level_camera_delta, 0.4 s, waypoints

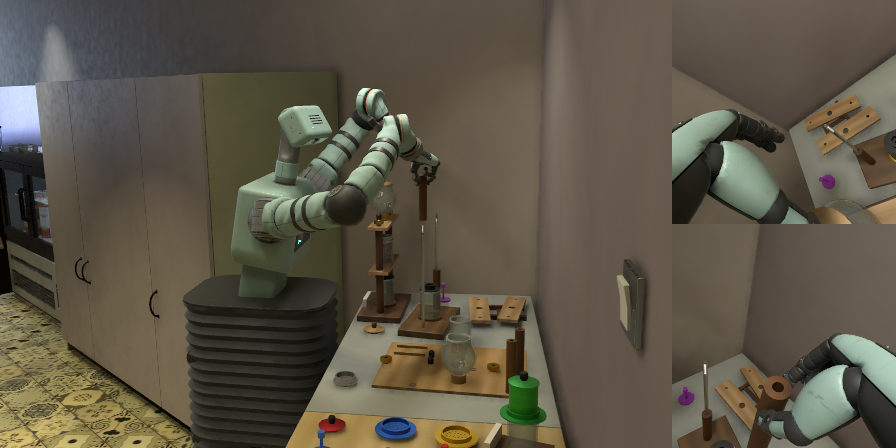R 226 266 1874, -8 87 49, 98 -2 18, 9, tips 13 24 104, 13 53 105, 6 38 53. L 176 245 2069, -11 99 0, -99 -11 -5, 81, tips 13 10 103, 18 -89 104, 3 -90 105. Base. Camera 697, -1 20 98, 100 3 0

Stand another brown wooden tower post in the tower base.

R500509500500500500491t500507498i501492498m500500500 L500500500500500500500
